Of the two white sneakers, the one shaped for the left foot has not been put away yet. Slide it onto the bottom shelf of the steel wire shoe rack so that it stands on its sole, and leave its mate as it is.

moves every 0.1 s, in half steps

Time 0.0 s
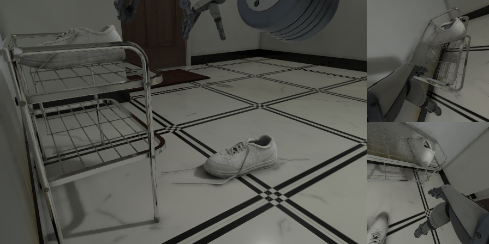C523 R517513456500600499402500521096t515488623i521606624m504606625r487607622l472604602e608455462 L489498378500600500598500479096t515512623i521394624m504394625r487393622l472396602e529495324

hold
R505512494503510497500
R513528487505524491500
R519546480507538488500
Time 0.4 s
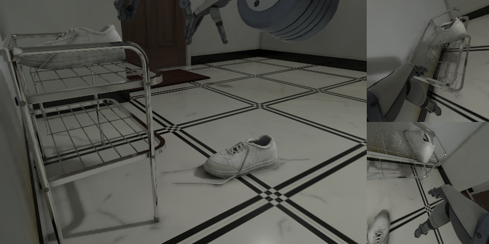C523 R519517455504600501406504533096t515488623i521606624m504606625r487607622l472604602e606456462 L489498378500600500598500479096t515512623i521394624m504394625r487393622l472396602e529495325

R528560479509550486500e477556486
R535570477509556486500e486594460
R541582472509558486500
R548588470509556489500
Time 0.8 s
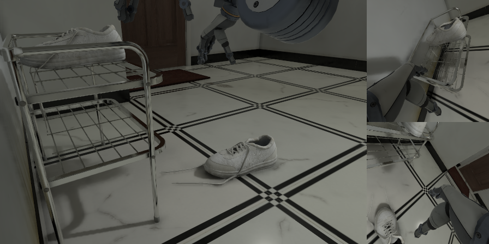C523 R528533450516599504427509568096t515488623i521606624m504606625r487607622l472604602e603473455 L489498378500600500598500479096t515512623i521394624m504394625r487393622l472396602e529496325

R553590474506552492500
R558592481505546497500
R558590486504538501500
R563590487502532504500e533514452
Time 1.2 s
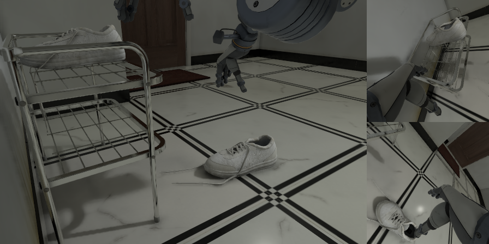C523 R540553446518598501454507588096t515488623i521606624m504606625r487607622l472604602e607485440 L489498378500600500598500479096t515512623i521394624m504394625r487393622l472396602e529496325

R565588491501526508500
R566584495500520513500
R568586497498516514500
R568586499499510517500
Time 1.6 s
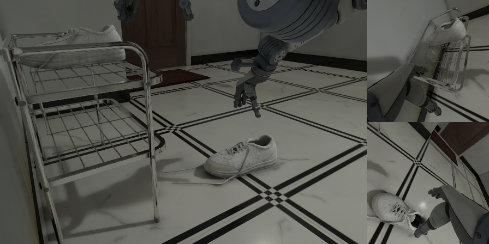C523 R553570445510599499466504594096t515488623i521606624m504606625r487607622l472604602e615485431 L489498378500600500598500479096t515512623i521394624m504394625r487393622l472396602e529495324

R567582501498506522500
R561570502498502522500e522496474
R547550500499500517500e511500481
R530532499499500510500
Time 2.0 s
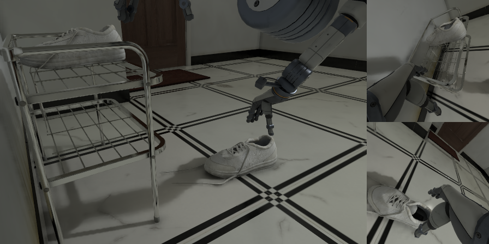C523 R566586445495600498468500595096t515488623i521606624m504606625r487607622l472604602e619485425 L489498378500600500598500479096t515512623i521394624m504394625r487393622l472396602e529495324

R511514499
hold
hold
hold
hold
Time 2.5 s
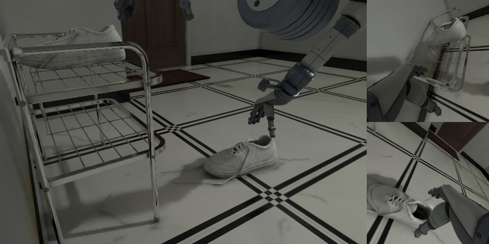C523 R566586445494600498468500595096t515488623i521606624m504606625r487607622l472604602e619485424 L489498378500600500598500479096t515512623i521394624m504394625r487393622l472396602e529495324

R502522504
R504546508
R505566509
R502578510
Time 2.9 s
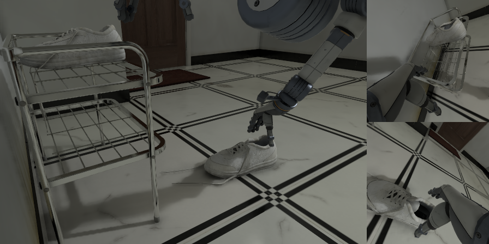C523 R567597448494600498468500595096t515488623i521606624m504606625r487607622l472604602e614490421 L489498378500600500598500479096t515512623i521394624m504394625r487393622l472396602e529495324

R501574506
R502566501t500503501i500497501m500496500r500496500l500498501
R503550500500500500500t500510503i500495502m500497501
R500536500t500503501i500497501m500497500l500498501
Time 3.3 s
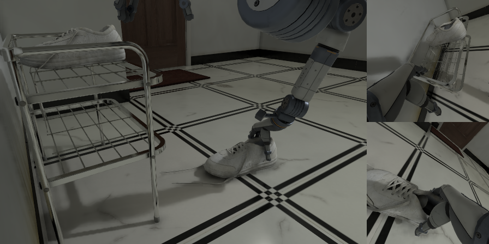C523 R567610448494600498468500595095t515493625i521602625m504604626r488603622l472602603e599498418 L489498378500600500598500479096t515512623i521394624m504394625r487393622l472396602e529495324

R500520500t500515503i500492502m500495500
Rt500497499i500501499m500499499
R503502500498500499500
Rt500496499i500504499m500495500r500495500l500499501
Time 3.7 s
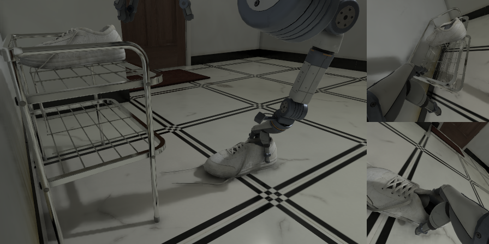C523 R567611448494600498468500595095t515491624i521600626m504602625r488603622l472602603e594500418 L489498378500600500598500479096t515512623i521394624m504394625r487393622l472396602e529495324

hold
Rt500501500r500495500
Rm500495500r500495500l500497501
Rm500495500r500495500l500497502
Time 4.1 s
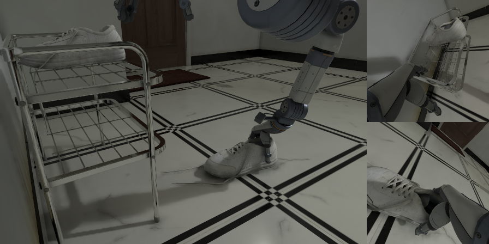C523 R567612448494600498468500595093t515492624i521604625m504595625r488596622l472599605e594500418 L489498378500600500598500479096t515512623i521394624m504394625r487393622l472396602e529495324

Rm500495500r500495500
Rt500511502i500495501m500498500r500499500l500496502
Rt501531503i499486504m500494500r500501500
Rt502548499i499477504m500489499
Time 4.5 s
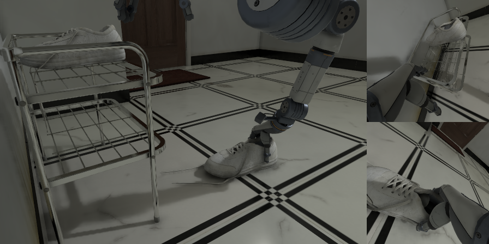C523 R567611448494600498468500595078t515503626i521597627m504595625r488595622l472595607e594500418 L489498378500600500598500479096t515512623i521394624m504394625r487393622l472396602e529495324

Rt502545496i499478503m500484499r500493500
Rt502542494i499478502m500481498r500490500l500499501
hold
Rr501490500
Rm501482498r501492500
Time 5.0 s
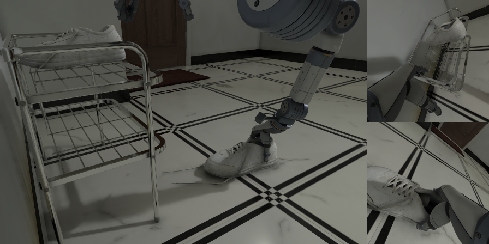C523 R567611448494600498468500595076t515503626i520593627m504593625r487592621l472592608e594500418 L489498378500600500598500479096t515512623i521394624m504394625r487393622l472396602e529495324

hold
Ri500482502r501494500
R500498500
R499482502500500500500
R496460502500498500500
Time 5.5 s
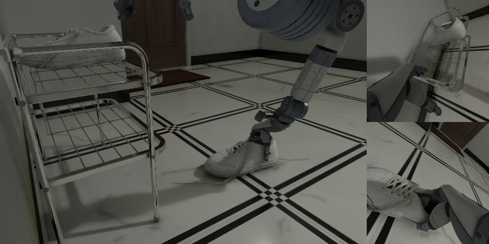C523 R567609448494600498468500595076t515502625i521594627m504592626r487592621l472593608e597499418 L489498378500600500598500479096t515512623i521394624m504394625r487393622l472396602e529495324

R488436505500494503500
R478418508500490503500e578456528
R468408507499486504500e565452544
R460408501496486505500e550452549
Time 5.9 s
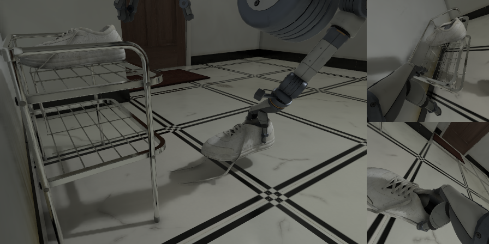C523 R562592449493600497460500592076t515502625i521594627m504592626r487592621l472593608e613490423 L489498378500600500598500479096t515512623i521394624m504394625r487393622l472396602e529495324

R456410500496488505500e534456549
R450410497498488506500e522460552
R447416495498488506500e510466547
R443416494498490506500e501470545
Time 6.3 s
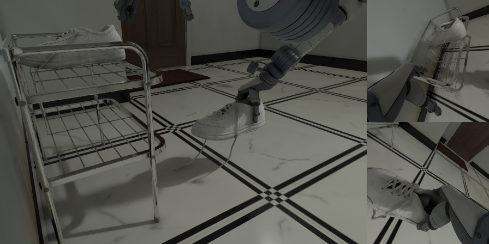C523 R551573448492600495452500588076t515502625i521594627m504592626r487592621l472593608e618481434 L489498378500600500598500479096t515512623i521394624m504394625r487393622l472396602e529495325

R440420494498492506500e492478540
R435422493498494506500e484484538
R435430490499496504500e477494530
R435438490499496504500e472502524
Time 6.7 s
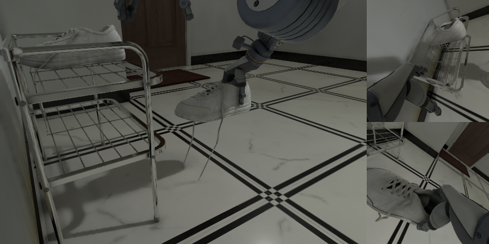C523 R538558446490599494449500586076t515502625i521594627m504592626r487592621l472593608e615478442 L489498378500600500598500479096t515512623i521394624m504394625r487393622l472396602e529495325

R447452492
R461464494497498503500
R480482496
R491492498
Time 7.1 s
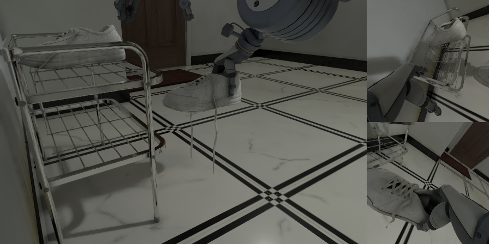C523 R531552445489599493448500585076t515502625i521594627m504592626r487592621l472593608e611479444 L489498378500600500598500479096t515512623i521394624m504394625r487393622l472396602e529495325

hold
hold
hold
hold
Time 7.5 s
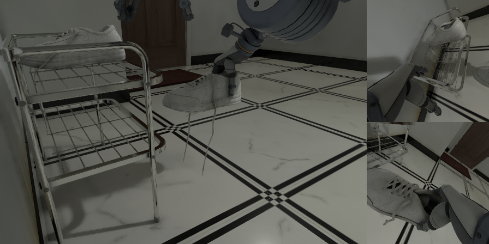C523 R531552445489599493448500585076t515502625i521594627m504592626r487592621l472593608e611479444 L489498378500600500598500479096t515512623i521394624m504394625r487393622l472396602e529495325

hold
hold
hold
hold
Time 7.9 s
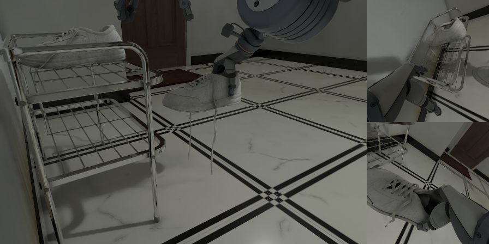C523 R531552445489599493448500585076t515502625i521594627m504592626r487592621l472593608e611479444 L489498378500600500598500479096t515512623i521394624m504394625r487393622l472396602e529495325

hold
hold
hold
hold
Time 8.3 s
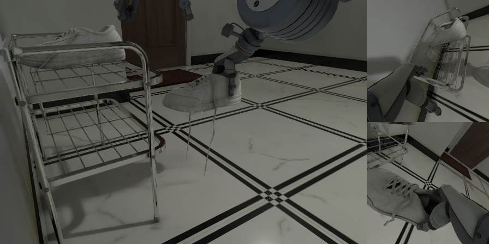C523 R531552445489599493448500585076t515502625i521594627m504592626r487592621l472593608e611479444 L489498378500600500598500479096t515512623i521394624m504394625r487393622l472396602e529495325

hold
hold
hold
hold
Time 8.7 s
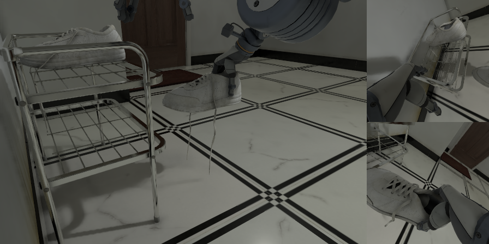C523 R531552445489599493448500585076t515502625i521594627m504592626r487592621l472593608e611479444 L489498378500600500598500479096t515512623i521394624m504394625r487393622l472396602e529495325

Rt504543495i499482501r500495501
hold
hold
Rr501490500
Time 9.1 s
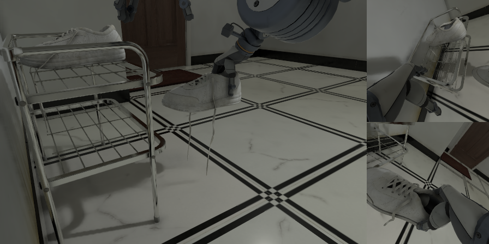C523 R531552445489599493448500585075t515502626i521593627m504592626r487592622l472593608e611479444 L489498378500600500598500479096t515512623i521394624m504394625r487393622l472396602e529495325

hold
hold
Rr501493501
hold
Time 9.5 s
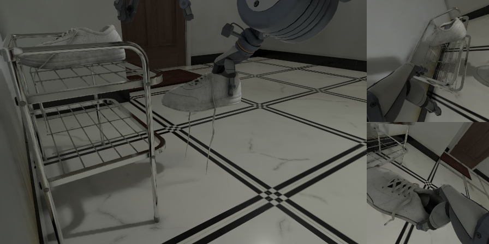C523 R531552445489599493448500585075t516502626i521593627m504592626r487592622l472593608e611479444 L489498378500600500598500479096t515512623i521394624m504394625r487393622l472396602e529495325

hold
Rt501542494r501491500
hold
hold
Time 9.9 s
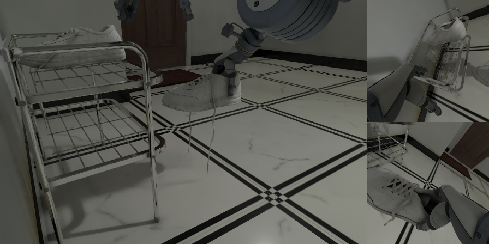C523 R531552445489599493448500585075t516502625i521593627m504592626r487592622l472593608e611479444 L489498378500600500598500479096t515512623i521394624m504394625r487393622l472396602e529495325

hold
hold
hold
hold
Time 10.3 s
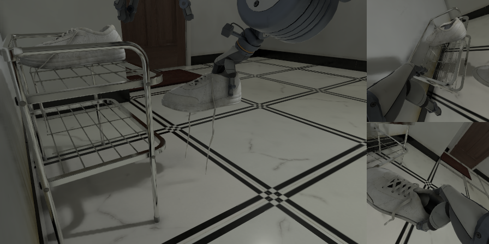C523 R531552445489599493448500585075t516502625i521593627m504592626r487591622l472593608e611479444 L489498378500600500598500479096t515512623i521394624m504394625r487393622l472396602e529495325

hold
hold
hold
hold
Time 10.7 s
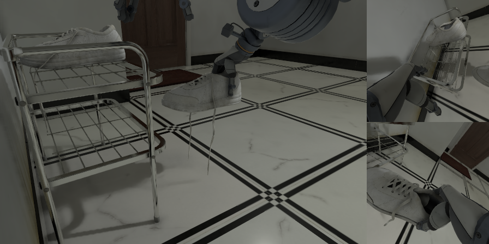C523 R531552445489599493448500585075t516502625i521593627m504592626r487591622l472593608e611479444 L489498378500600500598500479096t515512623i521394624m504394625r487393622l472396602e529495325

Rt500542495i499484501
hold
hold
hold
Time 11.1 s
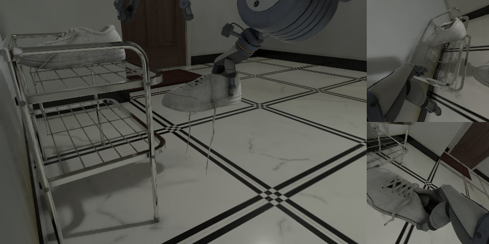C523 R531552445489599493448500585075t516502625i521593627m504592626r487592622l472593608e611479444 L489498378500600500598500479096t515512623i521394624m504394625r487393622l472396602e529495325

hold
hold
hold
hold
hold
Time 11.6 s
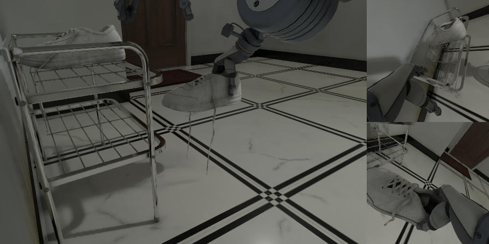C523 R531552445489599493448500585075t516502625i521593627m504592626r487592622l472593608e611479444 L489498378500600500598500479096t515512623i521394624m504394625r487393622l472396602e529495325

R476500488500500500500
R452502473501500496500t499542495
R432504459502500494500
R423506454501500496500
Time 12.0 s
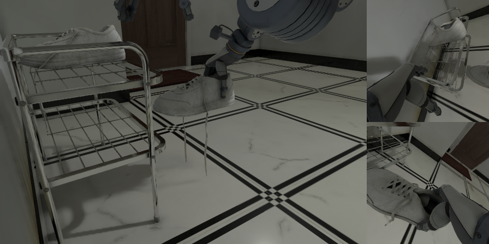C523 R522553440492599494448501585075t514502625i521592627m504592626r487592622l472593608e603487440 L489498378500600500598500479096t515512623i521394624m504394625r487393622l472396602e529495325

R419506451
R419506451e423542462
R420506449e421534460
R425506453e425526459
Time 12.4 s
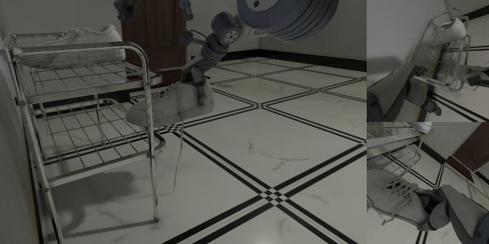C523 R505555429493600494448501585075t514502625i521592627m504592626r487592622l472593608e586497431 L489498378500600500598500479096t515512623i521394624m504394625r487393622l472396602e529495325

R428512455
R432514459
R444512464
R453508472500498503500
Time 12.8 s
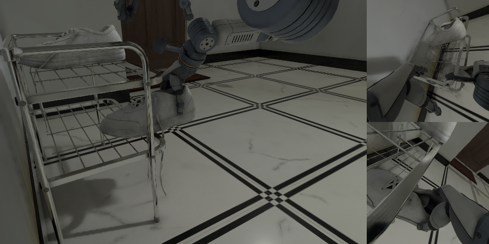C523 R491558420493600494448502585075t514502625i521592627m504592626r487592622l472593608e572500422 L489498378500600500598500479096t515512623i521394624m504394625r487393622l472396602e529495325

R462506476
R470502480
R473500483e468496494
R474500484e465492505
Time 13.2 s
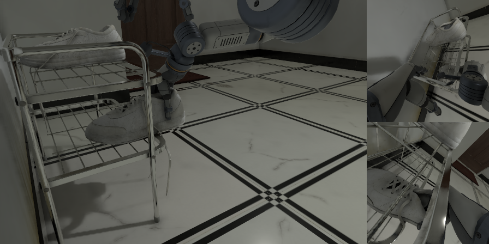C523 R483560416493600494447501585075t514502625i521592627m504592626r487592622l472593608e564500418 L489498378500600500598500479096t515512623i521394624m504394625r487393622l472396602e529495324

R485500493e479494506
Rt502542495i499485501e493498502
hold
hold
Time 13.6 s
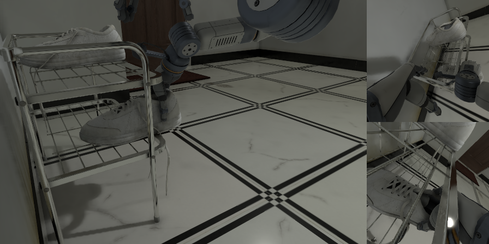C523 R481560415493600494448501585075t514502625i521592627m504592626r487592622l472593608e562499419 L489498378500600500598500479096t515512623i521394624m504394625r487393622l472396602e529495324

hold
hold
R495498496495500509500t501533498i499490501m501489500r501494500
R488498493490500515500t500524500i499495501m501492500r501496500
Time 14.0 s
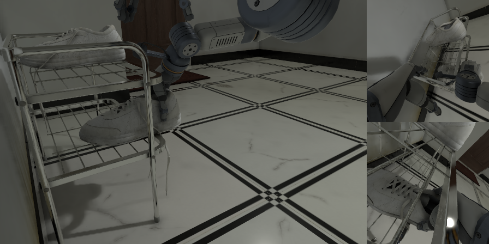C523 R481560414491599493447501585076t515502625i521593627m504592626r487592622l472593608e562499419 L489498378500600500598500479096t515512623i521394624m504394625r487393622l472396602e529495324

R483498489486500520500t500515501i499499501m500494501
R480496486485500524500t500511501i499501500m500495500r501494501
R480498486484500526500t501508501i499501500m501493500r501495501
R479498488484500526500t501507501i499501500r501496500
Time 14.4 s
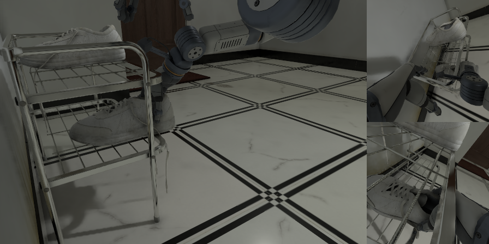C523 R476560411475595483447501585079t514500625i520596627m503592626r487592622l472593608e565500419 L489498378500600500598500479096t515512623i521394624m504394625r487393622l472396602e529495324

R480502486484500526500t501506501i500501500r501498500
R479502485484500526500t502506501m500496500r500499500
R477504484485500524500t502505501
R476504482485500524500i500500499m500497500
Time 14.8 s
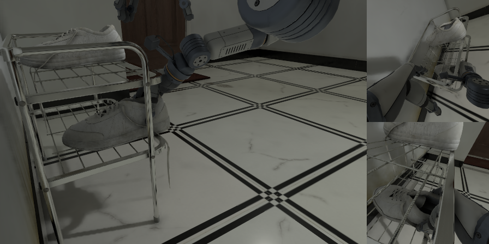C523 R471559409458587474447501585081t514499625i520598626m504592626r488592622l472593608e568501419 L489498378500600500598500479096t515512623i521394624m504394625r487393622l472396602e529495324

R474506481482500524500
R476506482484500523500t501505501r500499500
R479506485487500518500t500507501i501500500m500499499r500501499
R485508487490498512500
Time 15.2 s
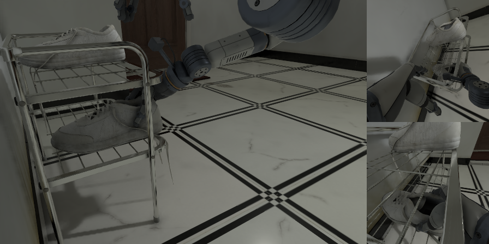C523 R465559405444575465447500585081t516498625i520597627m504591626r487592622l472594607e567501415 L489498378500600500598500479096t515512623i521394624m504394625r487393622l472396602e529495324

R494508492t499507501
R498508496496500502500r500499500
hold
hold
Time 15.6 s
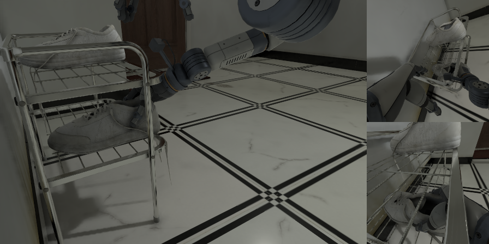C523 R464559404442573464447500585081t516499625i521597627m503592625r487593621l472595607e567501414 L489498378500600500598500479096t515512623i521394624m504394625r487393622l472396602e529495324

hold
hold
hold
hold
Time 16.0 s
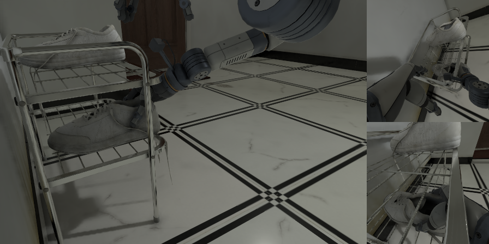C523 R464559404442573464447500585081t516499625i521597627m503592625r487592621l472595607e567501414 L489498378500600500598500479096t515512623i521394624m504394625r487393622l472396602e529495324

hold
R500510497498500499500t499504500i500502499m501500500r500501500l501500500
Rt499497500i500505499m501506501r500507501l500503498
Rt499491498i500508497m500512500r500513500l501504498
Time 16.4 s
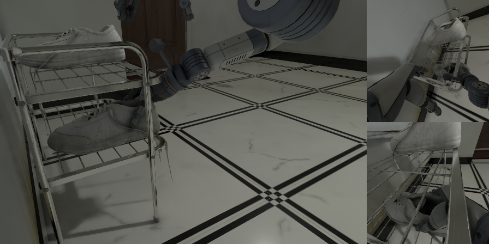C523 R464559404442573464447500585083t516498625i521598627m504593626r487594622l473596606e567501414 L489498378500600500598500479096t515512623i521394624m504394625r487393622l472396602e529495324

Rt499490498i500508498m500513500r500510500l500508496
Rt499493498i500508497r500508499l499507496
Rt499495499l499507496
Rt499497499i500502500l499503498
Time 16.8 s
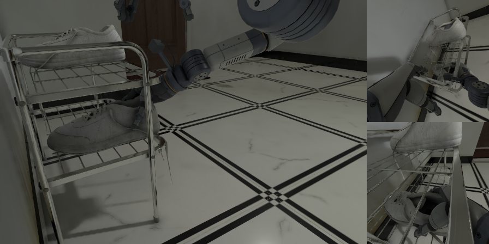C523 R464559404442573463447501585096t516487623i521606624m504606626r487606621l473603603e567501414 L489498378500600500598500479096t515512623i521394624m504394625r487393622l472396602e529495324

Rl499502499
hold
hold
R515500510t499502501
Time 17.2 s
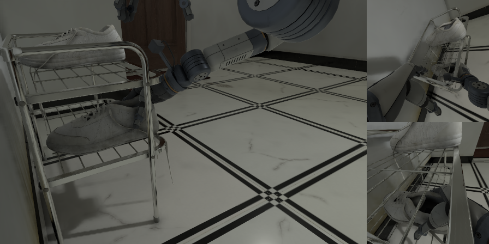C523 R464560404442573463447501585096t515484622i521605624m504606626r487607621l472604602e567501414 L489498378500600500598500479096t515512623i521394624m504394625r487393622l472396602e529495324

R538498524t499503501e537500531
R557496537t499503501
R568492544
R572482547t500500501
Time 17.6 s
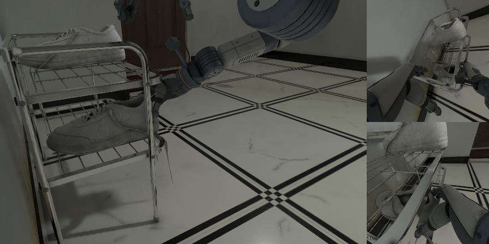C523 R475558411442573463447501585096t514488623i521605625m504606626r487607621l472604602e578501421 L489498378500600500598500479096t515512623i521394624m504394625r487393622l472396602e529495324

R577474548t501500500
R578466550
R574462546e570462556
R563466540
